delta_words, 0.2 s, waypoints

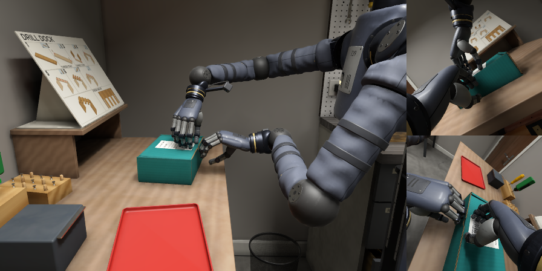R -36 270 890, -2 100 -2, -35 -2 -94, 40, tips 18 19 124, 21 74 125, 4 74 125, -13 75 122, -27 76 109. L 15 312 872, -70 71 8, 70 71 -8, 21, tips 15 -29 124, 21 -65 125, 4 -65 125, -12 -65 122, -27 -67 109. Base. Camera 339, 0 27 96, 100 0 0

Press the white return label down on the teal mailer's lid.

R right 4 down 12 away 1 tipaway 0 open 5t501495501i500500500m500500500r500499500l500500500 L left 2 down 1 away 1 tipaway 0 open 1t500500500i500500500m500499500r500501500l500500500
